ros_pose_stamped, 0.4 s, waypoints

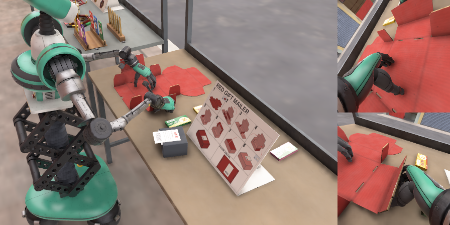R 506 -210 10, 1 44 -90, 100 5 4, 26, tips 16 18 106, 16 75 107, 6 44 74, -10 41 66, -21 39 60. L 503 24 16, 2 -1 -100, -71 70 -2, 87, tips 15 6 124, 21 -96 125, 4 -95 125, -12 -96 122, -28 -97 106. Base. Camera -133 -1527 1111, 36 71 -61, 89 -46 0
right_pose: {position: {x: 0.5061, y: -0.2099, z: 0.0105}, orientation: {x: -0.668, y: -0.708, z: -0.170, w: 0.152}}
right_gripper: {position: 0.0264}
right_thumb: {thumb_x: 0.0165, thumb_y: 0.0182, thumb_z: 0.1062}
right_index: {index_x: 0.0162, index_y: 0.0755, index_z: 0.1072}
right_middle: {middle_x: 0.0061, middle_y: 0.0437, middle_z: 0.0741}
right_ring: {ring_x: -0.0101, ring_y: 0.0405, ring_z: 0.0662}
right_little: {little_x: -0.0209, little_y: 0.0388, little_z: 0.0596}
left_pose: {position: {x: 0.5032, y: 0.0239, z: 0.0160}, orientation: {x: -0.387, y: 0.922, z: -0.006, w: 0.008}}
left_gripper: {position: 0.0867}
left_thumb: {thumb_x: 0.0150, thumb_y: 0.0064, thumb_z: 0.1240}
left_index: {index_x: 0.0209, index_y: -0.0957, index_z: 0.1251}
left_middle: {middle_x: 0.0038, middle_y: -0.0947, middle_z: 0.1248}
left_ring: {ring_x: -0.0125, ring_y: -0.0962, ring_z: 0.1218}
left_little: {little_x: -0.0279, little_y: -0.0971, little_z: 0.1061}
base: {forward: 0.0000, left: 0.0000, turn_left: 0.000}

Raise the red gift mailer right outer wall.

right_pose: {position: {x: 0.5064, y: -0.1792, z: 0.0381}, orientation: {x: -0.666, y: -0.711, z: -0.167, w: 0.153}}
right_gripper: {position: 0.0267}
right_thumb: {thumb_x: 0.0167, thumb_y: 0.0183, thumb_z: 0.1062}
right_index: {index_x: 0.0158, index_y: 0.0761, index_z: 0.1079}
right_middle: {middle_x: 0.0061, middle_y: 0.0437, middle_z: 0.0745}
right_ring: {ring_x: -0.0094, ring_y: 0.0406, ring_z: 0.0661}
right_little: {little_x: -0.0210, little_y: 0.0388, little_z: 0.0588}
left_pose: {position: {x: 0.5007, y: 0.0260, z: 0.0062}, orientation: {x: -0.386, y: 0.922, z: 0.003, w: -0.001}}
left_gripper: {position: 0.0851}
left_thumb: {thumb_x: 0.0159, thumb_y: 0.0042, thumb_z: 0.1238}
left_index: {index_x: 0.0209, index_y: -0.0958, index_z: 0.1251}
left_middle: {middle_x: 0.0049, middle_y: -0.0967, middle_z: 0.1268}
left_ring: {ring_x: -0.0125, ring_y: -0.0960, ring_z: 0.1218}
left_little: {little_x: -0.0280, little_y: -0.0974, little_z: 0.1060}
base: {forward: 0.0000, left: 0.0001, turn_left: 0.000}
